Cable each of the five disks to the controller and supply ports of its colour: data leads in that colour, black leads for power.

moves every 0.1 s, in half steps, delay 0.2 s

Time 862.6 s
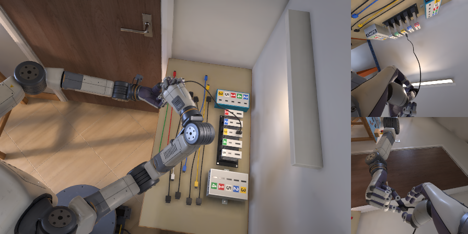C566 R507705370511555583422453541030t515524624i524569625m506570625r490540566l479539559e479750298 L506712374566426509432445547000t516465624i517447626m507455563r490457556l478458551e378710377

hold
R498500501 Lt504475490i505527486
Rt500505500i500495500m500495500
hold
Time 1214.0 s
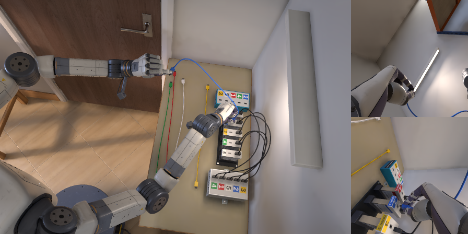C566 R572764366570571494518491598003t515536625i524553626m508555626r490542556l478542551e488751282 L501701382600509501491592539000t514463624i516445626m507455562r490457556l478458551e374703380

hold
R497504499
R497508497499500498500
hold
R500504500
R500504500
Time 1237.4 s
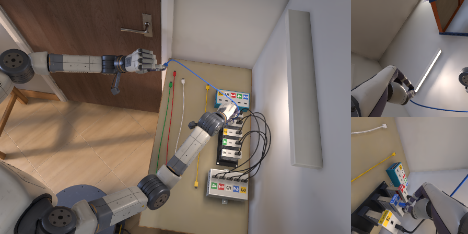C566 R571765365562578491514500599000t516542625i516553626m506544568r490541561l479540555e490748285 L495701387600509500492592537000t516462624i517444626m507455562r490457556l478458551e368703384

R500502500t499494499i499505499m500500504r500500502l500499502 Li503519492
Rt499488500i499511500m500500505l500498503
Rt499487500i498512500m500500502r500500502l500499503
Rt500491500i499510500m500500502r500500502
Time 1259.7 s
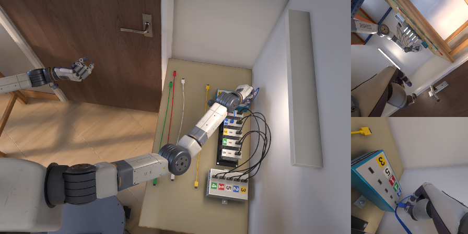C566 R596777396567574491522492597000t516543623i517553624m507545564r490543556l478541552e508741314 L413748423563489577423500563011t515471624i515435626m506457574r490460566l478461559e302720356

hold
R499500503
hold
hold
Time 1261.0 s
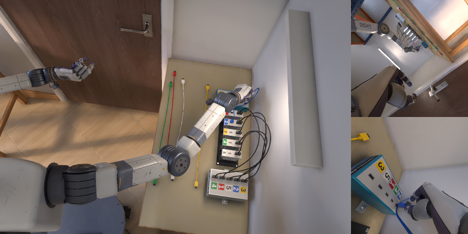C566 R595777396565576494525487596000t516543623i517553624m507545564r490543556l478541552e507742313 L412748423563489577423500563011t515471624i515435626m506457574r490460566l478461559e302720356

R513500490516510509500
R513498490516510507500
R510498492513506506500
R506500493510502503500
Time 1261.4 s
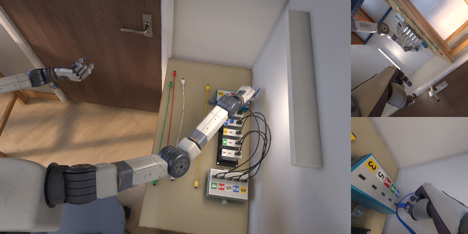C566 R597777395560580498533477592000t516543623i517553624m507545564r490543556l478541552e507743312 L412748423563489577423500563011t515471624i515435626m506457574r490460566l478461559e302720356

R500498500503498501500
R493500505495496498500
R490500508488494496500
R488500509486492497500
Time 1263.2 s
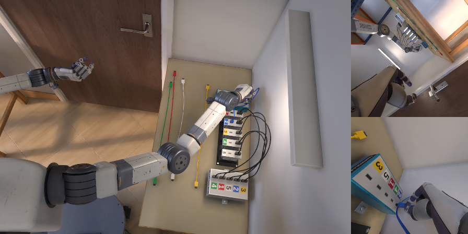C566 R595778397565575488528492596000t516543623i517553624m507545564r490543556l478541552e507740317 L412748423563489577422500563011t515471624i515435626m506457574r490460566l478461559e302720356

R510498498484508498500
R507500495486506497500
R505498492488506496500
R505500492490506497500
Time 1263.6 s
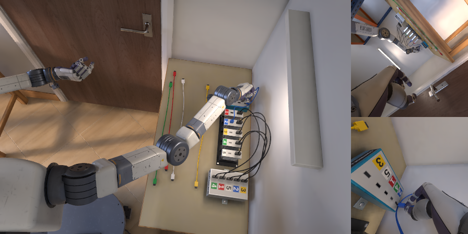C566 R597777396566572476532502595000t516543623i517553624m507545564r490543556l478541552e505736324 L412748423563489577422500563011t515471624i515435626m506457574r490460566l478461559e302720356

R506500493491506499500
R503502497492504501500
R500502496
R501500497496500501500
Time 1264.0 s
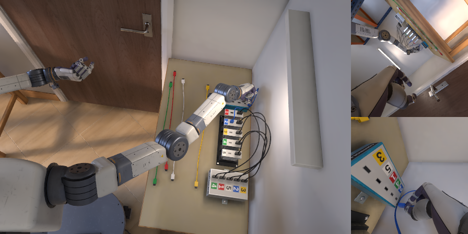C566 R598777395565569469536508593000t516543623i517553624m507545564r490543556l478541552e505733327 L413748423563489577422500563011t515471624i515435626m506457574r490460566l478461559e302720356

hold
hold
hold
hold
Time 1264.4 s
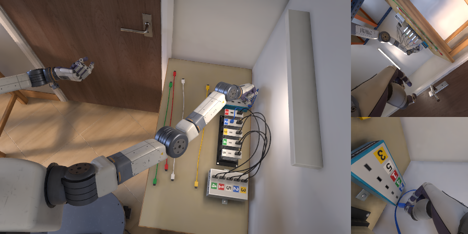C566 R598777394565569467536511593000t516543623i517553624m507545564r490543556l478541552e505732328 L413748423563489577423500563011t515471624i515435626m506457574r490460566l478461559e302720356

R497502499496492500500
R497502499489484500500
R498502501483482500500
R497502503481484501500
R493502505483488500500
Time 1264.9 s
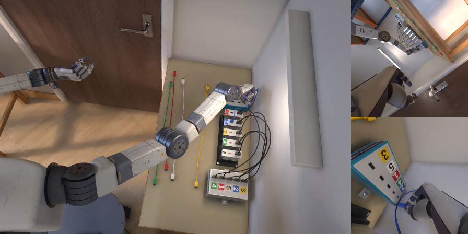C566 R598778394567567468530515594000t516543623i517553624m507545564r490543556l478541552e505732327 L413748423563489577423500563011t515471624i515435626m506457574r490460566l478461559e302720356

R493502505487494501500
R495500504
R493500505
R491500505
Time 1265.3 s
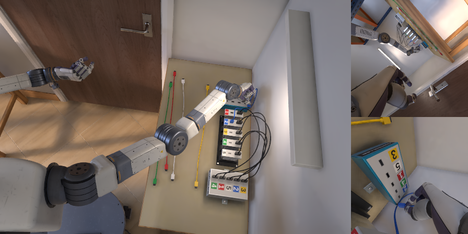C566 R597778395569564466523526594000t516543623i517553624m507545564r490543556l478541552e504729331 L412748423563489577422500563011t515471624i515435626m506457574r490460566l478461559e302720356

R492500507
R492498507504498500500
R491498510508498499500
R493498505517500500500
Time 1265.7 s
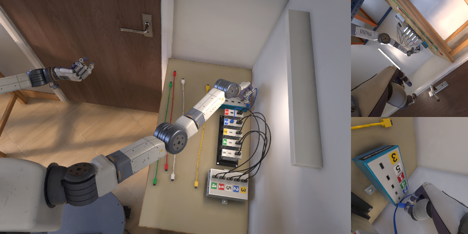C566 R596778396569564466523525594000t516543623i517553624m507545564r490543556l478541552e504730330 L413748423563489577423500563011t515471624i515435626m506457574r490460566l478461559e302720356

R497498503526500501500
R499496498531500503500
R501496497534500506500
R502496495532500505500
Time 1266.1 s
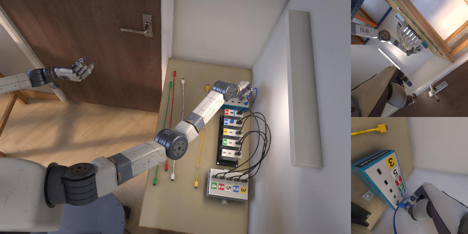C566 R595778398569568475522513597000t516543623i517553624m507545564r490543556l478541552e505737322 L412748423563489577423500563011t515471624i515435626m506457574r490460566l478461559e302720356

R503498492527500502500
R502500493515500501500
hold
hold
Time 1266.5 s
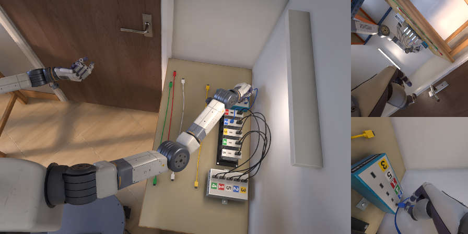C566 R595777397567573490522493597000t516543623i517553624m507545564r490543556l478541552e507742315 L412748423563489577423500563011t515471624i515435626m506457574r490460566l478461559e302720356

hold
hold
R500500500503500501500
hold
hold
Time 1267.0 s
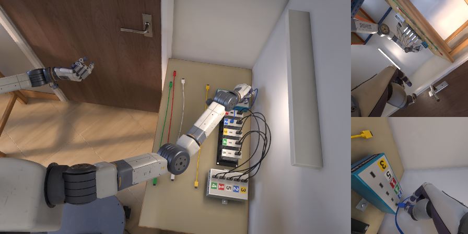C566 R595777397567573490522492597000t516543623i517553624m507545564r490543556l478541552e507742314 L412748423563489577423500563011t515471624i515435626m506457574r490460566l478461559e302720356

R501502502
R501504502500498500500
R500504500
R499506498
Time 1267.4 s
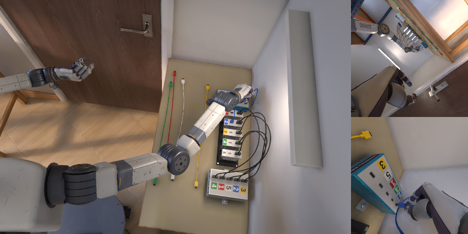C566 R595777397567574491522491597000t516543623i517553624m507545564r490543556l478541552e507742314 L412748423563489577423500563011t515471624i515435626m506457574r490460566l478461559e302720356

R500510500
R500510500
R500510500i501494498
Rt501508497i501492497m500500499
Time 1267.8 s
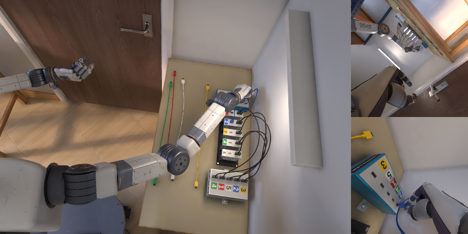C566 R595778397567574492522491597000t515543623i517553624m507545564r490543556l478541552e507742314 L412748423563489577423500563011t515471624i515435626m506457574r490460566l478461559e302720356

R502510499t501510497i502490497l500500499
Rt501512496i502489496
Rt501513495i502487495
Rt501515494i502485494
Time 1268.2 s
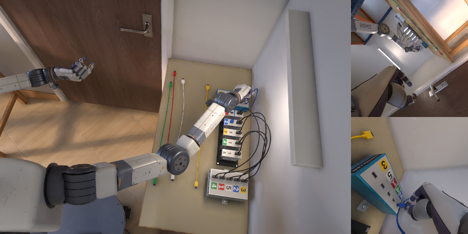C566 R595778397567574492522491597000t515543624i517553625m507545563r490543556l478542551e507742314 L412748423563489577423500563011t515471624i515435626m506457574r490460566l478461559e302720356

hold
hold
R499514498t502515494
R499518496
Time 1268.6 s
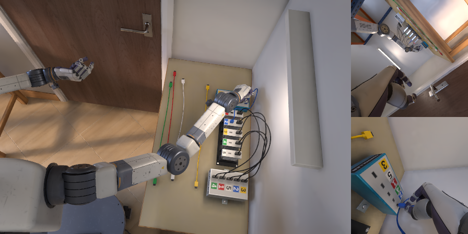C566 R595778397567574492522491597000t515543624i516553625m507545563r490543556l478541551e507742314 L412748423563489577423500563011t515471624i515435626m506457574r490460566l478461559e302720356

R499524496
R500528496
R500534496
R501536497
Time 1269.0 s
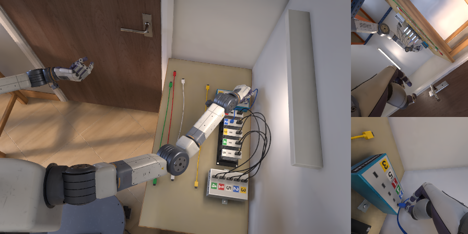C566 R594779397568573493521490597000t514544624i516553625m507545563r490543556l478541551e506743314 L412748422563489577423500563011t515471624i515435626m506457574r490460566l478461559e302720356

R501534497
hold
hold
hold
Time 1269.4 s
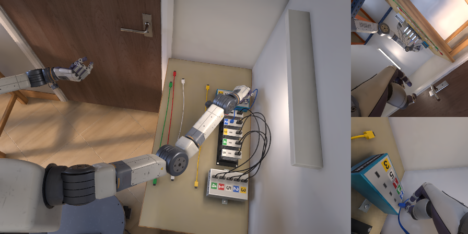C566 R594780396568573493521490597000t514544623i516553625m507545563r490543556l478541551e506743314 L412748422563489577422500563011t515471624i515435626m506457574r490460566l478461559e302721356

hold
R501510497499500503500
R502498499500500500500
R503498501
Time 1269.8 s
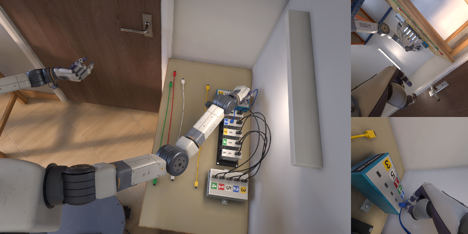C566 R594780396568573493521490597000t514544623i516553625m507545563r490543556l478541551e506743313 L412748422563489577423500563011t515471624i515435626m506457574r490460566l478461559e302721356

R500500500
R499502498t502508496i502491496m500500502r500499502l500499501
Rt501495500i500503499m500499507r500498506l501498505
R500502500t501487501i499511500m500499506l501497506
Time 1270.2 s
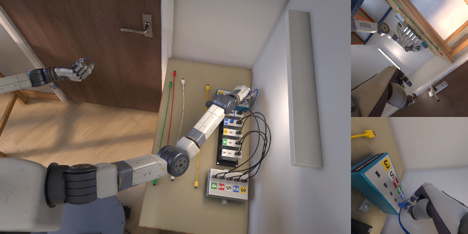C566 R595780397568573493521490597000t514544624i516553625m507545563r490543556l478541551e506743313 L413748423563489577423500563011t515471624i515435626m506457574r490460566l478461559e302720356

Rt500485501i498512501m499499508r500499507l501499506
Rt500488501i498511501
Rt500495500i499505500r500499503l500501503
Rt500499500i500501500m500500502l500500502
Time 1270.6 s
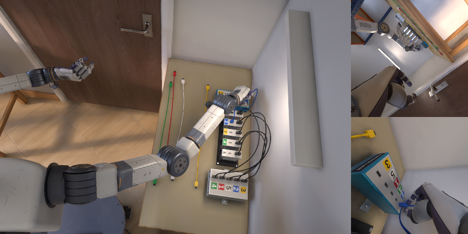C566 R595780396568573493521490597007t515531624i515563625m506544572r490541564l478539557e506743313 L413748423563489577423500563011t515471624i515435626m506457574r490460566l478461559e302720356

R498498501i500499500r500500501
R482494503
R463488504
R438478505
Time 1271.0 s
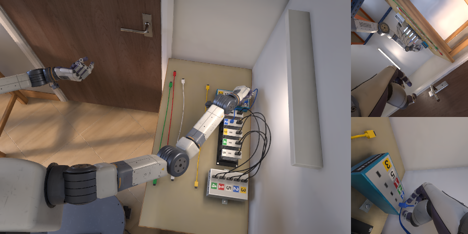C566 R594780397568573493521490597011t515528624i515566625m506543574r490540566l478539560e506744312 L413748423563489577423500563011t515471624i515435626m506457574r490460566l478461559e302720356

R420468505
R400458502e481540467
R390452498501502502500
R377458498500506506500
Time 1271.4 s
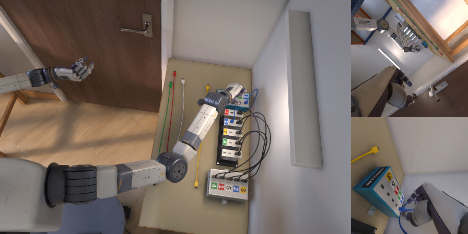C566 R581775398568573493521489597011t515528624i515565625m506543574r490540566l478539560e504751306 L413748423563489577423500563011t515471624i515435626m506457574r490460566l478461559e302720356

R371472501501512513500
R368488504501516519500
R370500508501520523500
R371510510501522525500
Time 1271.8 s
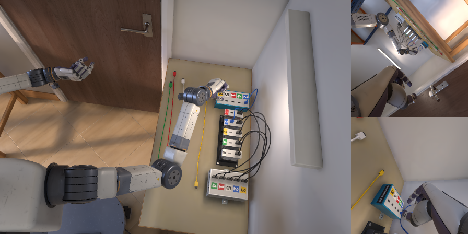C566 R556768398564577491527490596011t515528624i515565625m506543574r490540566l478539560e497759305 L412748423563489577423500563011t515471624i515435626m506457574r490460566l478461559e302720356

R373516511503524525500
R371520510507522523500
R371522510510518520500
R372522507515516518500
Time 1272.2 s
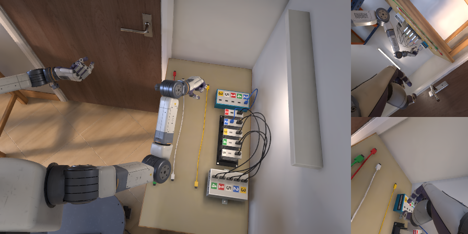C566 R530770399548586484542493590011t515528624i515565625m506543574r490540566l478539560e485766312 L413748423563489577422500563011t515471624i515435626m506457574r490460566l478461559e302720356

R373524504518514514500
R373526504521512511500
R373526504525512510500
R373528504529510508500
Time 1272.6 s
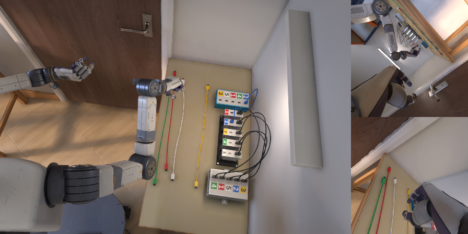C566 R504775401537592490553488584011t515528624i515565625m506543574r490540566l478539560e470774313 L413748423563489577423500563011t515471624i515435626m506457574r490460566l478461559e302720356

R377528503530510505500e430532469
R389524502527508504500e462520470
R405520503525506503500e493508477
R425518501518504502500e507502484
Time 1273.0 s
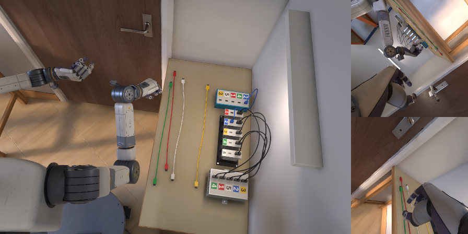C566 R478780403533594507559474576011t515528624i515565625m506543574r490540566l478539560e457780307 L412748423563489577423500563011t515471624i515435626m506457574r490460566l478461559e302721356

R447514501513502501500e500502489
R472510500507502502500e495504493
R489504500
hold
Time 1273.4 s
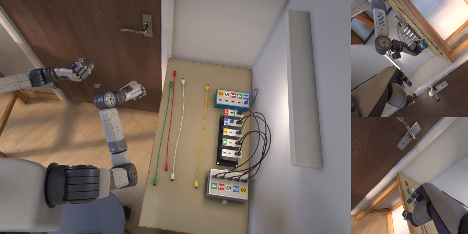C566 R464783404532593518561465571011t515528624i515565625m506543574r490540566l478539560e456780305 L413748423563489577423500563011t515471624i515435626m506457574r490460566l478461559e302720356

hold
hold
R500496500 L500496500
R500482500e502482499 L500482500e500482500
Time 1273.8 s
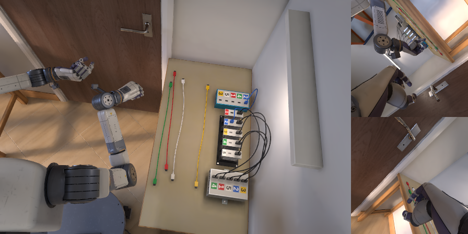C566 R464784404532593518562465570011t515528624i515565625m506543574r490540566l478539560e456781305 L413748423563489577423500563011t515471624i515435626m506457574r490460566l478461559e302720356

R500466500e501464497 L500464500e500464500
R500450500e500452500 L500450500e500450500
R502446499e499454503 L499446498e498450501
R500446500e499456503 L500448500e498452501
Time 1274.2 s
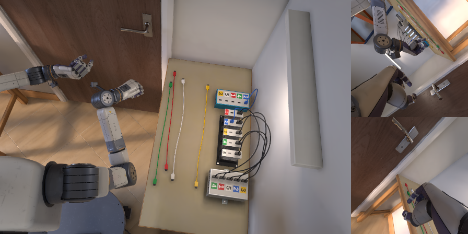C566 R464777404532593518562465571011t515528624i515565625m506543574r490540566l478539560e456775305 L413742423563489577422500563011t515471624i515435626m506457574r490460566l478461559e302714356

R500452500e500456500 L500452500e498454501
R500462500e500456496 L500462500e502460499
R500478500e502464493 L500476500e504470499
hold
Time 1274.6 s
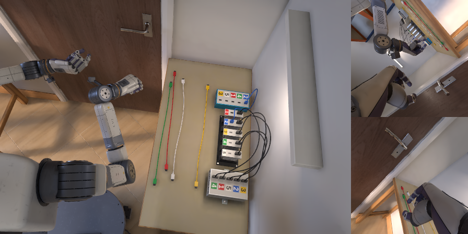C566 R464767404532593518562465571011t515528624i515565625m506543574r490540566l478539560e456766305 L412732423563489577422500563011t515471624i515435626m506457574r490460566l478461559e302705356

hold
hold
hold
hold
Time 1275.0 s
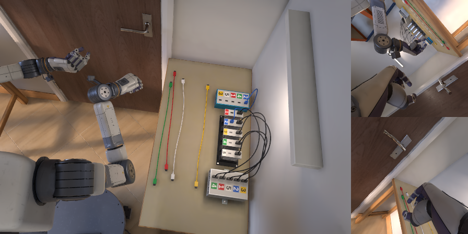C566 R464767404532593518562466571011t515528624i515565625m506543574r490540566l478539560e456763304 L413731423563489577423500563011t515471624i515435626m506457574r490460566l478461559e302703356

B500500499
B501502493
B501505481
B501508467
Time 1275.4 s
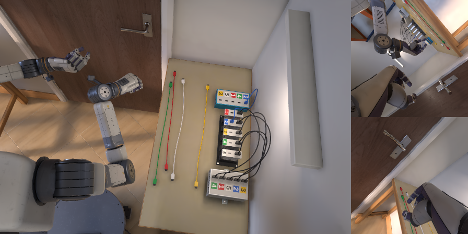C566 R464766403532593517562465570011t515528624i515565625m506543574r490540566l478539560e456763304 L413731423563489577423499564011t515471624i515435626m506457574r490460566l478461559e303703356

B502510455
B502513445
B501516437
B501518431
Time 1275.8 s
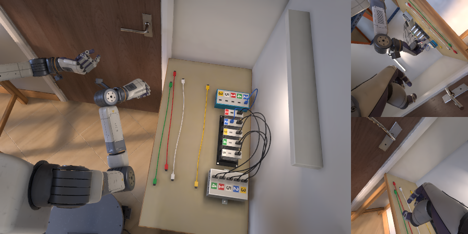C566 R477767392534593513571465562011t515528624i515565625m506543574r490540566l478539560e457763295 L429731418573489568432500573011t515471624i515435626m506457574r490460566l478461559e311703366

B500519425
B499519423
B498519424
B497518427
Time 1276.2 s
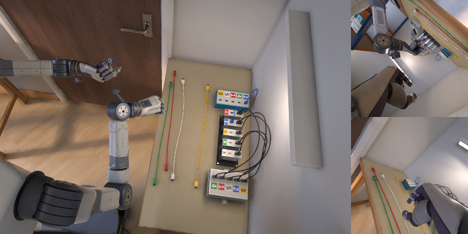C566 R495766369536593506582465545011t515528624i515565625m506543574r490540566l478539560e454763279 L454731405586489551449500586011t515471624i515435626m506457574r490460566l478461559e327703380

B496517432
B496515439
B496512447
B496509458
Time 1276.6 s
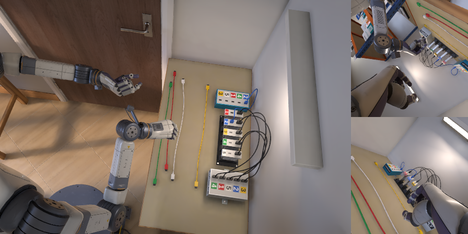C566 R506766342536593498590466527011t515528624i515565625m506543574r490540566l478539560e448763263 L473731386594489532468499595011t515471624i515435626m506457574r490460566l478461559e344703388

B497507470
B498504483
hold
hold
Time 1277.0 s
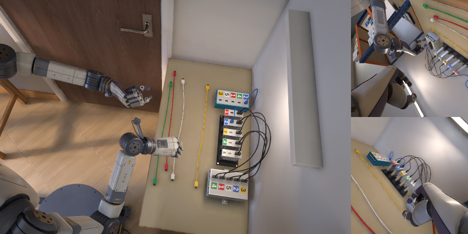C566 R510767329536593495592466518011t515528624i515565625m506543574r490540566l478539560e444763255 L481731375597489523477499597011t515471624i515435626m506457574r490460566l478461559e353703389

hold
hold
hold
hold
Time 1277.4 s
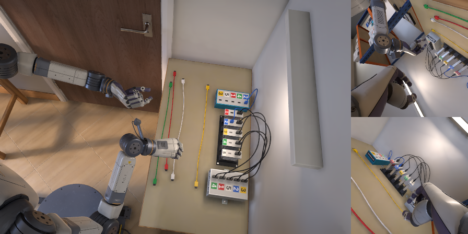C566 R510767329536593494592465518011t515528624i515565625m506543574r490540566l478539560e444763255 L481731375597489523477500597011t515471624i515435626m506457574r490460566l478461559e353703389

Rt500498501i499504501
Rt500487502i499516502
Rt500472502i499530501
Rt500465499i500534498
Rt500472496i501524496
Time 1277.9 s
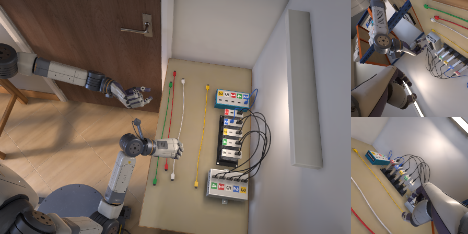C566 R510767329536593494592465518032t515515627i514582628m506543575r490540566l478539560e444763255 L481731375597489523477500597011t515471624i515435626m506457574r490460566l478461559e353703389

hold
hold
hold
R506512483494498496500t500506501i500497501
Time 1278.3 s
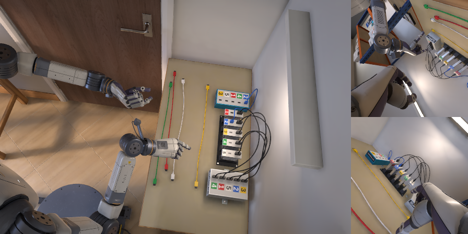C566 R510766329536593494592465518071t515489623i515605624m506543575r490540566l478539560e444763255 L481731375597489522477500597011t515471624i515435626m506457574r490460566l478461559e353703389

R512526465488496492500t500516501i500489502
R515542445482494488500t500516498i500489501
R513552433477496490500t500513494i500487498
R497558422473504498500t501511486i500489491
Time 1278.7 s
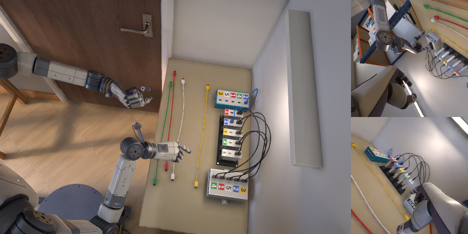C566 R512771322541591489590463523053t515502624i515596626m506543575r490540566l478539560e444764248 L481731375597489522477500597011t515471624i515435626m506457574r490460566l478461559e353703389

R480556420472516506500t501510485i501486482
R455538440479528519500t501512489i501489485e470508501
R436520463488536530500t501512495i501490492e465512537
R427510483495540536500t500507499i500497500e461512560
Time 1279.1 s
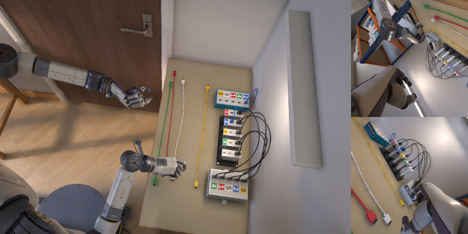C566 R508781307535589470593470520030t516516608i516578609m506543575r490540566l478539560e440764240 L481731375597489522477499597011t515471624i515435626m506457574r490460566l478461559e353703389

R428514492497540536500t500503498i501495498m500500499r500500499l501500499e461510565
R438526496499534530500t500500499i501495499m500500499r501500500l501500500e465508552
R451536495499528524500m500501500
R471540496499516515500t500500501i500497501m500500501
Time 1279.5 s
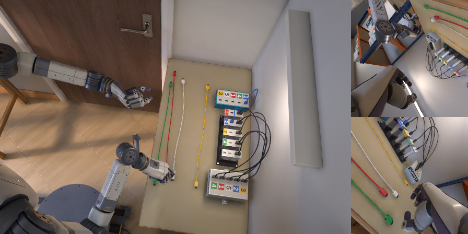C566 R493785304505593463600493495019t516523606i517571607m506544574r490540566l479539559e432766251 L481731375597489523477500597011t515471624i515435626m506457574r490460566l478461559e353703389

R485536499499508509500t500502499i500497499m500499500r499500500
R494524500t501510497i501491496m500500497r499500497l500500498
Rt500502499i500497499m500500499r499500500l500500499
Rt500499501i499503501m500500501r500500501l500500501
